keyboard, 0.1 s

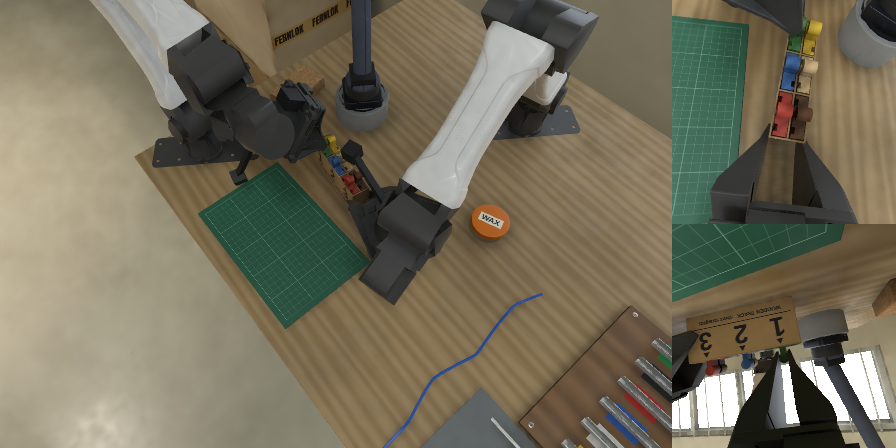R -51 576 463, 71 55 43, -51 -1 86, 10. L 16 618 380, -32 78 54, 87 1 50, 32. Camera 647, -3 88 47, 100 4 0

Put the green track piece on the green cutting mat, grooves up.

R> r7 x3 L> x1
